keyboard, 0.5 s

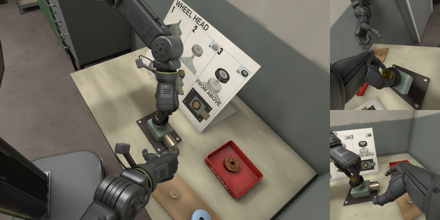R 34 514 223, -9 71 70, 99 0 13, 45, tips 12 -1 105, 13 79 105, 5 36 62, -9 34 55, -18 33 50. L 35 543 358, 0 100 3, -7 -3 100, 14, tips 14 -20 104, 13 -57 105, 5 -38 53, -9 -36 47, -18 -35 43. Base. Camera 1458, 7 82 57, 100 -9 0

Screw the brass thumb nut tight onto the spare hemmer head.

R> d1 L> d1 e3 z3 thumb 1 18 5 index -2 -16 5
